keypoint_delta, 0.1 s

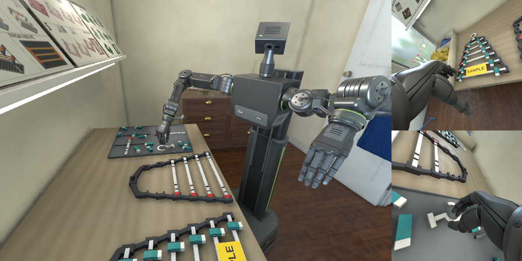R -154 485 873, 0 100 0, -43 0 -91, 18, tips 13 24 105, 20 54 105, 6 55 105, -8 34 56, -18 33 50. L 287 253 342, 0 100 0, 79 0 62, 81, tips 13 10 103, 18 -89 104, 3 -90 105, -11 -90 102, -24 -88 86. Base. Camera 523, 2 42 91, 100 -4 0

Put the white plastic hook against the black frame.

R501511500499499500500499500t500500500i500499500m500500500r500499499l500500500 L500500500500500500500500500 B500500500
